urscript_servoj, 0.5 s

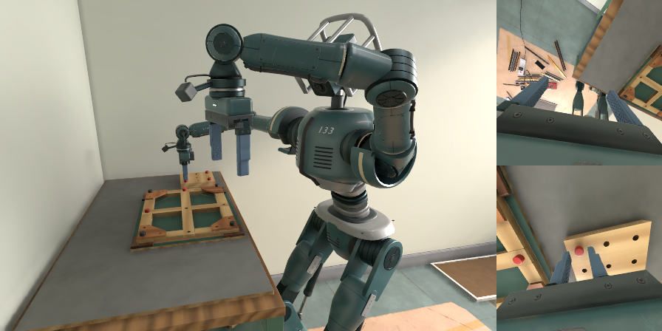R joints 58 91 -67 78 -88 82 2, 351 -627 65, 0 0 -100, -26 -97 0, 32. L joints 137 29 -124 68 -50 99 -151, 511 234 366, 0 0 -100, 0 -100 0, 110. Torso joints 380. Base. Camera 752 777 529, -44 -85 -28, -88 47 -1
servoj([1.0191, 1.5846, -1.1629, 1.3550, -1.5335, 1.4295, 0.0311]) # right
rq_move(180) # right
servoj([2.3975, 0.5064, -2.1696, 1.1812, -0.8813, 1.7341, -2.6283]) # left
rq_move(0) # left
set_torso([0.380])
set_base([0.000, 0.000, 0.0000])

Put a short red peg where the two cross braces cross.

servoj([0.9936, 1.5770, -1.1827, 1.3484, -1.5264, 1.3837, 0.0300]) # right
set_base([0.000, 0.000, 0.0001])
